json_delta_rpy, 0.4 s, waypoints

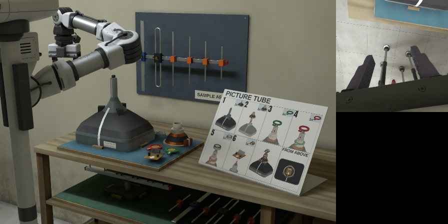R 590 205 316, 0 0 -100, 47 -88 0, 64. Camera -603 -1188 632, 77 59 -25, 60 -80 0

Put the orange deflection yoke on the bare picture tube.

{"arm": {"position": {"x": 98.4, "y": -85.7, "z": -43.9}, "rotation": {"roll": -0.6, "pitch": 0.0, "yaw": 25.4}}}
